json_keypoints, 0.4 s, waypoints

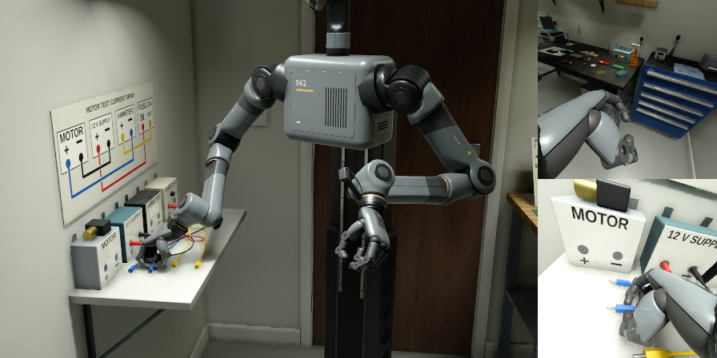R 467 -361 918, 36 15 -92, 23 -97 -6, 1, tips 17 33 106, 25 55 108, 6 44 72, -13 40 64. L 474 302 1118, 56 -33 -76, -36 -92 13, 12, tips 17 -27 107, 26 -66 109, 6 -43 75, -13 -40 67. Base. Camera 1417 866 1611, -75 -61 -27, -63 78 -1
{"right": {"points": [423.6, -378.5, 1029.0, 464.2, -351.0, 919.0, 468.9, -371.0, 917.7], "thumb": [16.9, 32.7, 106.5], "index": [24.7, 55.3, 107.7], "middle": [5.6, 44.2, 71.9], "ring": [-13.2, 40.3, 63.8]}, "left": {"points": [406.3, 342.2, 1208.6, 468.1, 287.9, 1119.8, 479.5, 317.0, 1115.5], "thumb": [17.5, -26.6, 107.3], "index": [25.7, -65.8, 109.3], "middle": [5.6, -43.5, 75.1], "ring": [-13.1, -40.1, 66.8]}, "base": [0.0, 0.0, 0.000]}

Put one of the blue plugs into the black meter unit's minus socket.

{"right": {"points": [422.6, -379.2, 1047.6, 463.1, -352.1, 937.5, 467.6, -371.5, 936.2], "thumb": [17.9, 37.7, 104.5], "index": [23.7, 49.6, 105.0], "middle": [5.6, 44.3, 67.9], "ring": [-13.2, 41.4, 59.8]}, "left": {"points": [406.3, 341.7, 1208.8, 468.1, 287.4, 1120.0, 479.5, 316.6, 1115.7], "thumb": [17.4, -26.5, 107.2], "index": [26.1, -66.4, 108.7], "middle": [5.6, -43.5, 74.6], "ring": [-13.3, -40.3, 66.1]}, "base": [-0.2, 0.0, -0.001]}
